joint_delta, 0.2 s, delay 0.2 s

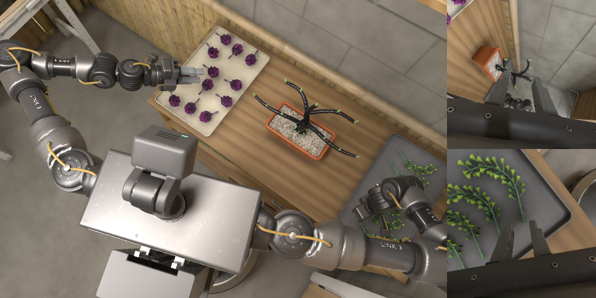R joints 98 89 -134 118 -67 -18 -102, 231 -559 804, -13 -10 -99, -63 77 0, 27. L joints 93 57 -114 132 0 -12 -6, 481 106 1059, 41 -85 -34, 21 -27 94, 36. Torso joints 744. Base. Camera 15 -151 1983, 26 11 -96, 28 -96 -4

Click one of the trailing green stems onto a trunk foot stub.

L474464508459510610350500 B500500500
